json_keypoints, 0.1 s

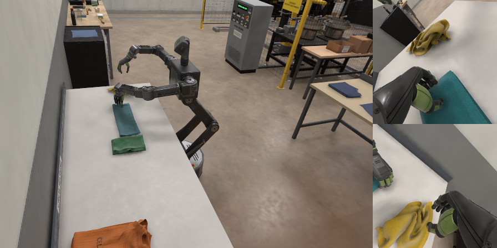R 445 -389 1024, 1 0 -100, 100 -1 1, 36, tips 15 21 124, 21 72 125, 4 72 125, -13 73 122, -28 75 109. L 520 -130 838, 1 12 -99, 1 99 12, 39, tips 16 -21 124, 21 -76 125, 4 -75 123, -13 -74 122, -28 -76 109. Base. Camera 718 1778 2001, -32 -75 -58, -94 34 8
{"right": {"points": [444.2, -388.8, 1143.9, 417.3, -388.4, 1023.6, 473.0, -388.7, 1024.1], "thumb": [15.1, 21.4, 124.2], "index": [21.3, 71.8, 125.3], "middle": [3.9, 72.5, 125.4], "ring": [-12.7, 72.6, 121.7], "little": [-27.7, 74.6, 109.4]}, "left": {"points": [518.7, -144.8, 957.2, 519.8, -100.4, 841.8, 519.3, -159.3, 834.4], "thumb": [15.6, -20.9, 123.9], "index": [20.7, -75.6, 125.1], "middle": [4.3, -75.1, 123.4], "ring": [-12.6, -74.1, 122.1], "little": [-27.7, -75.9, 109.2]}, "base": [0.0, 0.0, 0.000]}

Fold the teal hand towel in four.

{"right": {"points": [444.5, -388.6, 1144.0, 417.4, -388.2, 1023.7, 473.4, -388.5, 1024.2], "thumb": [15.2, 21.8, 124.3], "index": [21.3, 71.7, 125.3], "middle": [3.7, 71.9, 125.3], "ring": [-12.6, 72.7, 121.7], "little": [-27.6, 74.3, 109.4]}, "left": {"points": [519.0, -142.3, 951.3, 519.5, -108.3, 835.0, 519.3, -141.2, 830.2], "thumb": [16.6, -40.9, 118.9], "index": [20.7, -63.6, 123.1], "middle": [4.3, -70.1, 123.4], "ring": [-12.6, -70.1, 122.1], "little": [-27.7, -72.9, 109.2]}}
